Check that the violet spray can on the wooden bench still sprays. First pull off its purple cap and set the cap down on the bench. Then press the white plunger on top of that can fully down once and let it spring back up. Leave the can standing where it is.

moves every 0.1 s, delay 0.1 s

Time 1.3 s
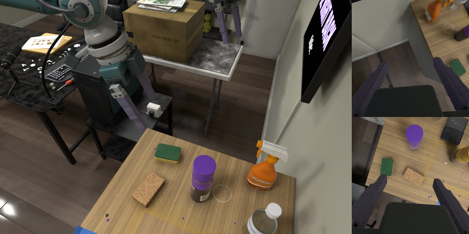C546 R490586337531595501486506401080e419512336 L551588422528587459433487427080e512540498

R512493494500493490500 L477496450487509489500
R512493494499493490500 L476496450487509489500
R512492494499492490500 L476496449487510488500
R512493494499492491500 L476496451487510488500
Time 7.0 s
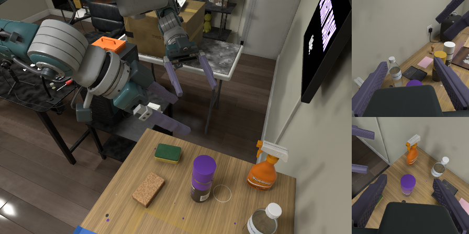C546 R507581328568571518525500403080e414533336 L518587355530528409405499469080e495578464

R500525500e500521500 L500525500e499522500
R500527500e500522500 L500527500e498523500
R500526500e500522500 L500526500e499523500
R501522500e500522500 L500522500e500522500
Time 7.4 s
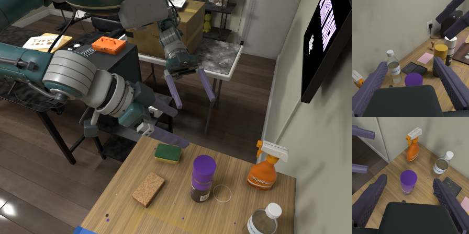C546 R507591328568571518525501403080e414542336 L518597355530528409405499469080e495587465

R500522500e499523500 L500522500e500522500
R500521500e499522500 L500521500e500521500
R500520500e499521500 L500521500e500521500
R500521500e500521500 L500521500e500522500
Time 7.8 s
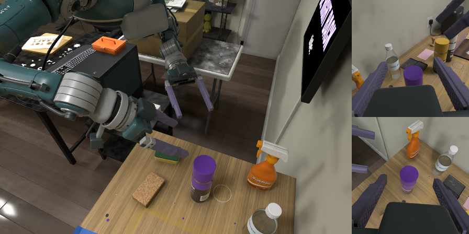C546 R507600329568571518525501403080e414551336 L518607355530528409405499469080e495596465

R500523500e500521500 L500522500e500522500
R500523500e500522500 L500522500e500522500
R500521500e499522500 L500521500e500522500
R500522500e499523500 L500522500e500522500
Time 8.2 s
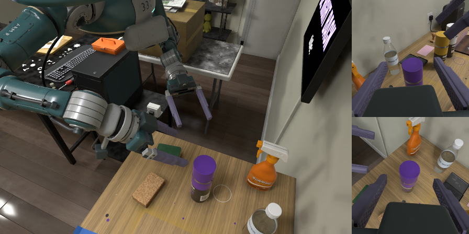C546 R507609328568571518526500403080e414560336 L518615355530528409405499469080e495605465

R500522500e500522500 L500522500e500522500
R500521500e500522500 L500521500e501521500
R500522500e500521500 L500522500e500522500
R500522500e500522500 L500522500e500522500
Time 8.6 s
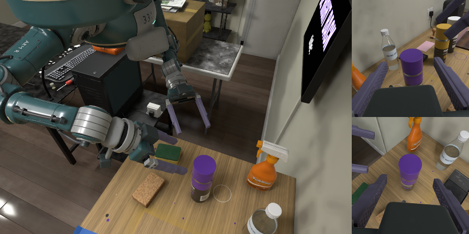C546 R507618329568571518525501403080e414569336 L518624355530528409405499469080e495614465

R500522500e500522500 L500523500e500522500
R500522500e499523500 L500522500e500522500
R500521500e499522500 L500521500e500522500
R500521500e500522500 L500521500e500522500
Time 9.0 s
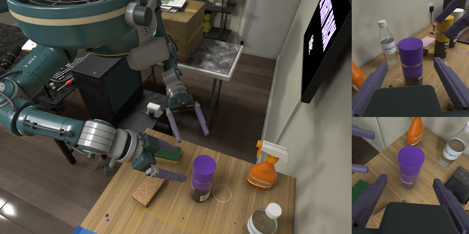C546 R507627329568571518525500403080e414578336 L518634355530528409405499469080e495623465

R500522500e500522500 L500522500e500522500
R500523500e500522500 L500523500e500522500
R500522500e500521500 L500522500e500522500
R500522500e500522500 L500521500e500522500
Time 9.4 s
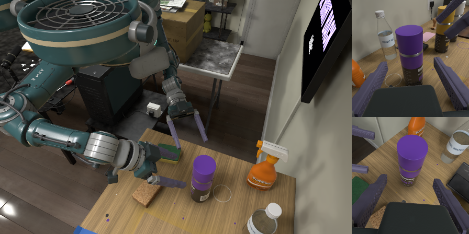C546 R507636329568571518525501403080e414587336 L518643355530528409405499469080e495632465

R500522500e500522500 L500522500e500522500
R500522500e500522500 L500522500e500521500
R500522500e500521500 L500522500e500521500
R500521500e500521500 L500521500e500521500
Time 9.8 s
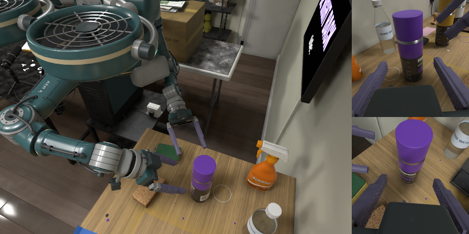C546 R507646329568571518526501403080e414596336 L518652355530528409405499469080e495641465

R500520500e500521500 L500520500e500521500
R500520500e499522500 L500520500e501521500
R500519500e499522500 L500519500e501521500
R500516500e499521500 L500516500e502521500
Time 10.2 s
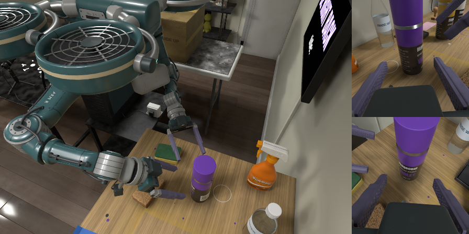C546 R507654329568571518525501403080e414605336 L518660355530528409405499469080e495649465

R500512500e499517500 L500512500e502517500
R500508500e500510500 L500508500e501510500
Le500504500
L500502500
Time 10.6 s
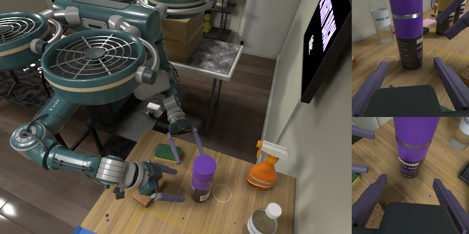C546 R507658329568571518526500403080e414612336 L518664355530528409405499469080e496656464

hold
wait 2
Le514494501
Le525489502
Le528486501
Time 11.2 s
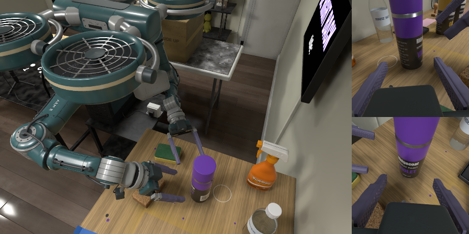C546 R507658329568571518525500403080e414612336 L518664355530528409405499469080e497656465

Le527485500
Le526483498
L500500500e525481496
L500500500500501500500e523479495
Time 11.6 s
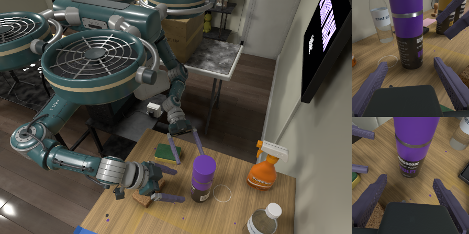C546 R507658329568571518525500403080e414612336 L518665355530527409405500469080e508650465

L500500500e519482495
Re500509502 Le510489496
Re500515503
Re501518504
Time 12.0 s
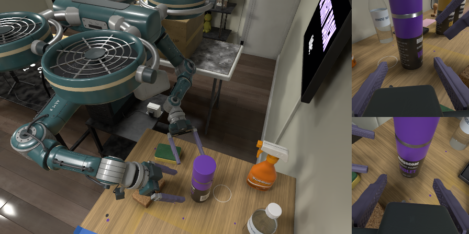C546 R507659328568571518525500403080e414613336 L518665355529527408405500469080e516643463

Re503520504
Re503521505
Re504522506
Re506523507
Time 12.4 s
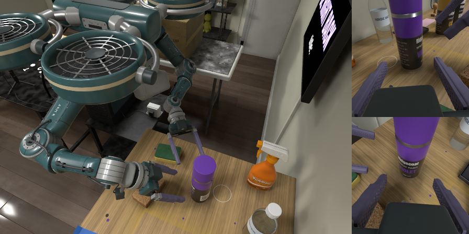C546 R507658328568571518525501403080e415621338 L518665355529528408405500470080e516643463

R501498500e508521506 L501498498
R504491501e509512502 L502492494
R508484502 L504485488
R514478503 L506482480
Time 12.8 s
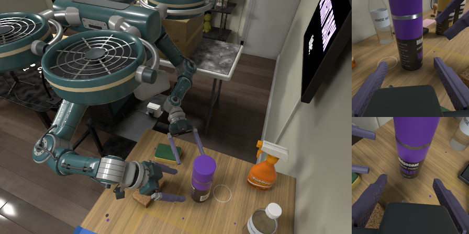C546 R508657329568571518525501403080e418629340 L518663354529528408405500470080e516642462

R520476505 L509482473
R527477506 L510485466
R531481508500500499500 L511488464
R530487508 L510493467
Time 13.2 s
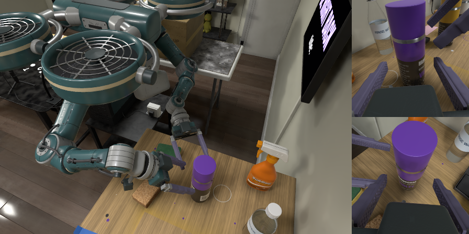C546 R515648331568571518525500403080e425623336 L522656343529527408405500470080e516636452

R527493508 L509497471
R522497506 L507500478
R516499505 L505500485e489487483
L503500493
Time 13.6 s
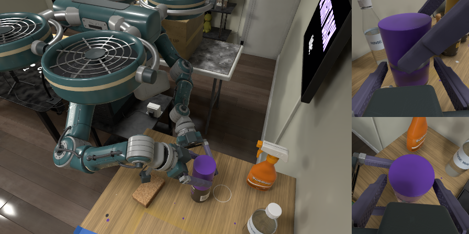C546 R526644334568571518526500403080e436624335 L525654331529527408405500470080e509630441

L501500498
R500500500
R500499500500500500460 L500501500500500500460
R500500500500500500460 L500500500500500500460
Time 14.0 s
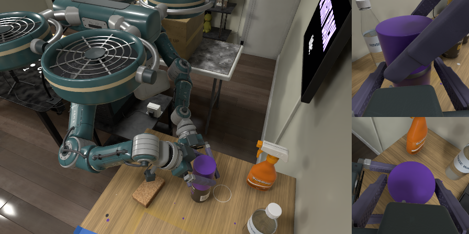C546 R528644334568571518525500403080e438625335 L526654329529527408405500470080e508628439

R500500500500500500460 L500500500500500500460
hold
R500500500500500500460
R500500500500500500460 L500500500500500500460
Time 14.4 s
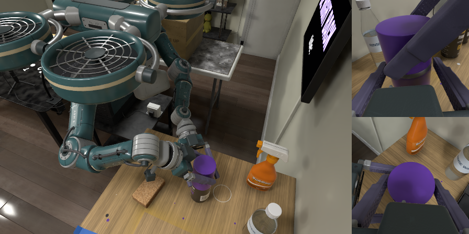C546 R529644334568571518525500403070e438625335 L526654329529527408405500470073e508628439

R500500500500500500490 L499500500500500500490
R500500500500500500490 L499500500500500500490
R500500500500500500490 L499500500500500500490
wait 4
R500496500
R500491500
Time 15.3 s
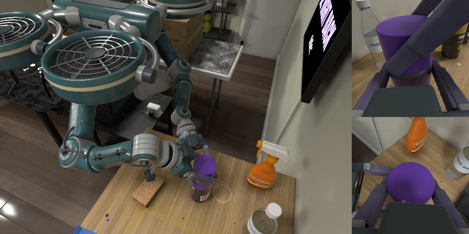C546 R529644334568571518525500403063e438625335 L526654329529527408405500469065e508628439

R500483500
R500478500
R500474500
R500474500
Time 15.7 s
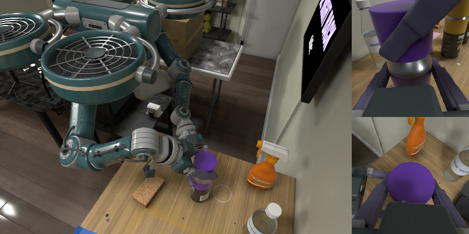C546 R528638334569571518525500403063e440622335 L526654329529527408405500470065e508628439

R500483500
hold
hold
hold
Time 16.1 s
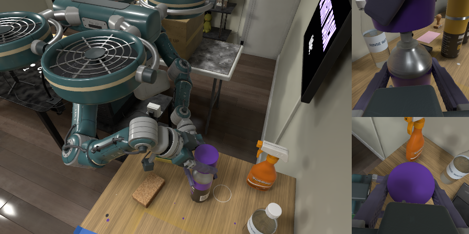C546 R528631334568571518525500403063e443620334 L526654329529527408405500470065e508628439

R491500490
R482500480
R473503470
R471508467
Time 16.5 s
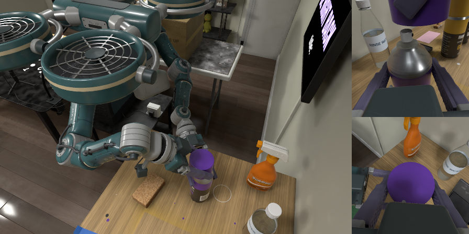C546 R524631329569570518526500403063e439619333 L526654329529527408405500470065e508628439

R471519467
R475530472
R481540479
R485546483
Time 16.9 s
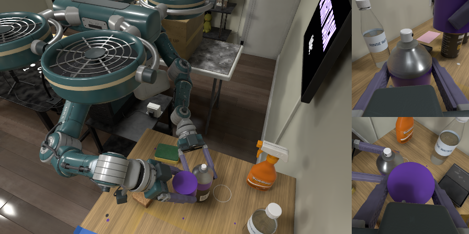C546 R513640317569570519526500403063e429618334 L526654329529527408405500470065e508628439

R488548487
R489549488
R491549490
R493549491
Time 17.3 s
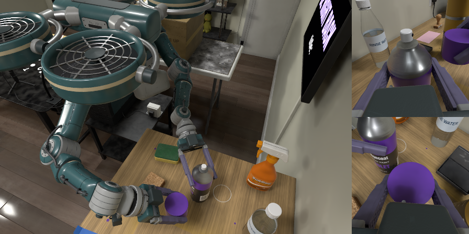C546 R508660311569570519526500403063e426625336 L526654329529527408405500470065e508628439

R495547494
R497541496
R498531498
R499522500499500500517
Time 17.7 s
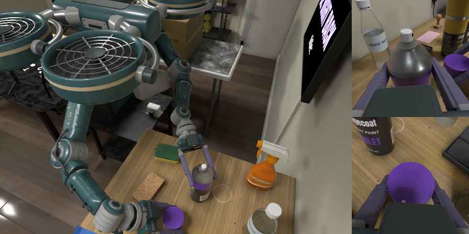C546 R506678309569570519526500403063e428632339 L526654329529527408405500470065e508628439

R500511500
hold
R500502500500500501500
hold
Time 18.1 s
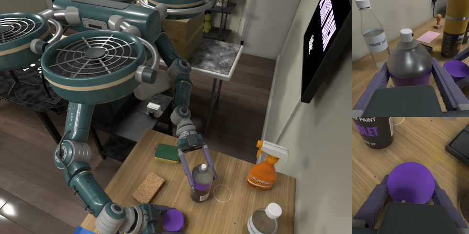C546 R506682309569570518526500403063e429634341 L526654329529527408405500470065e508628439

hold
hold
hold
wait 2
R500483500
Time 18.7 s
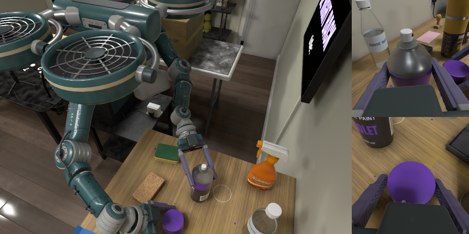C546 R506682309568571518526500403080e429634341 L526654329529527408405500470065e508628439

R500467500
R502453501
R503450504500500500460
R506447507500500500460
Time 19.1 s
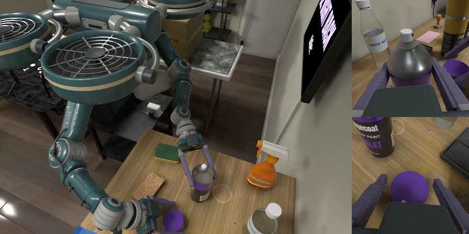C546 R506671309568571518526500403080e427630339 L526654329529527408405500470065e508628439

R509448511501500500460
R512448514
R514451517
R518457523500499499460
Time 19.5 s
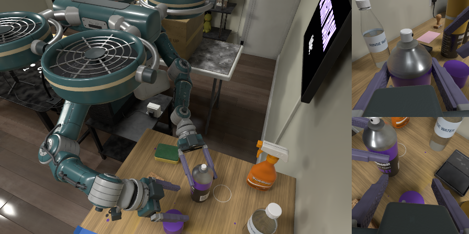C546 R510649313568571518525500403070e426622335 L526654329529527408405500470065e508628439

R523463528500499499460
R527476533501500499460
R528488535501500500460
R524497530501500500465
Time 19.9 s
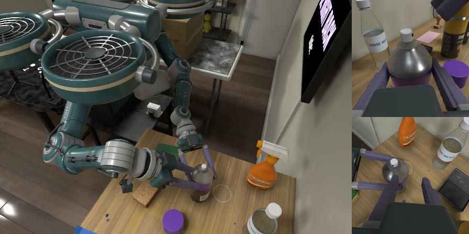C546 R518634324568571517525500403034e433618333 L526654329529527408405500469065e508628439

R518500522500499499500
R509501512
hold
hold
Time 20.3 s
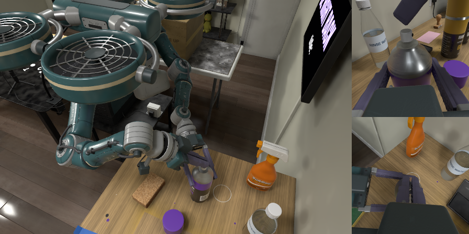C546 R526634334568571518526500403000e439620334 L526654329529527408405500470065e508628439

hold
R500505500
R500509500
R500511500
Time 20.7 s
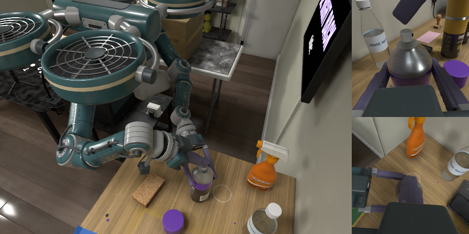C546 R526634334569571518526500403000e438621334 L526654329529527408405500470065e508628439

R500510500
R499511501
R499512501
R499512501
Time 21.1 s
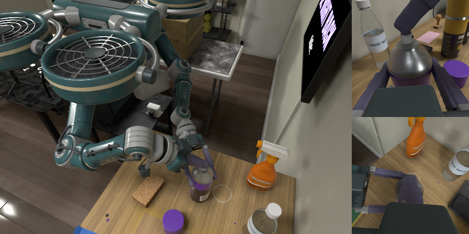C546 R526637334570569518526499403000e437622334 L526654329529527408405500470065e508628439

hold
hold
R498502501 L500500500500500500515
R497494501
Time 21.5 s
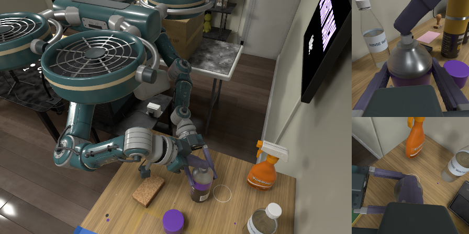C546 R526637334571568518526499403000e436622334 L526654329529527408405500470065e508628439

R494492499
R489493497500500501540
R479501494500500501540
R471508493500500500540
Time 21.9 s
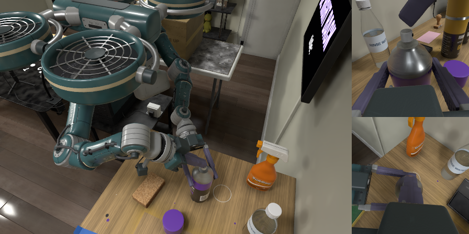C546 R524634333569570518526500403000e436620334 L526654329529527408405500470073e508628439

R468511492500500500540e465499504
R468511492500500500540e473510508 L500500501
R468512492500500500540 L499499505
R467513492500500501540 L496496512
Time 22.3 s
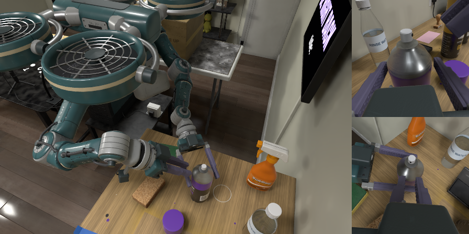C546 R512638330569570518525500403021e423620335 L526654329529527408405500470080e508628439

R471512493500500501540 L493494522
R478509494500500501540 L491491532
R487506497500500501532 L488489539
L486487542
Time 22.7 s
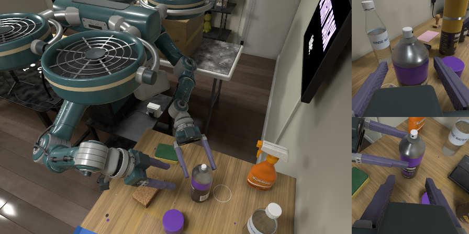C546 R500642327569570518525500403057e417628340 L523652338529528408405500470080e515630447

R499501500 L488488538e517501528
L490490531
L494494519
hold
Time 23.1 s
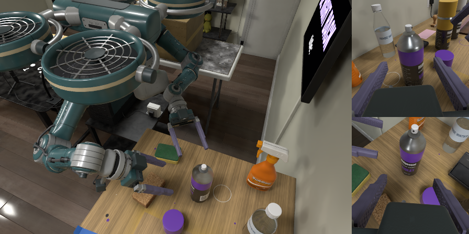C546 R499642327568571518526500403080e417629341 L518647353529528408405500470080e523632459

hold
hold
hold
hold
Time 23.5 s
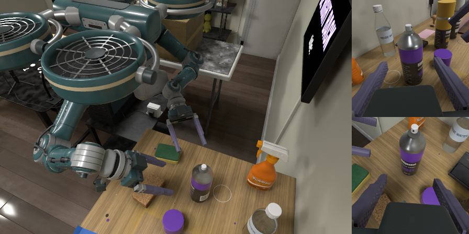C546 R499643327568571518525500403080e417629341 L518647355529527408405500470080e523632461

hold
hold
hold
hold
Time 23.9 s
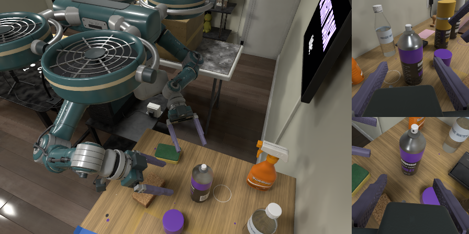C546 R499643327568571518525500403080e417629341 L518647355529527408405500470080e523632461

hold
hold
hold
hold
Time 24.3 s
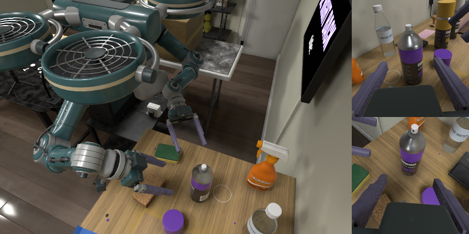C546 R499643327568571518525500403080e417629341 L518647355529527408405500470080e523632461

done
